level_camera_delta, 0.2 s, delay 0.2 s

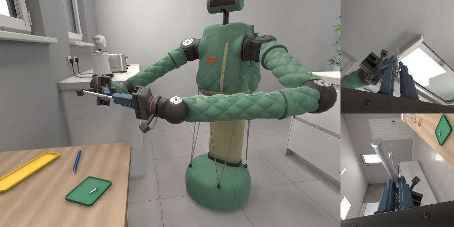R -223 153 662, 42 3 -91, -16 99 -5, 9. L -183 157 643, -96 -13 26, -1 -89 -46, 12. Camera 348, 0 31 95, 100 1 0

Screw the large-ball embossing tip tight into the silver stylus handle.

R500500500500500500491 L500500500597513473500
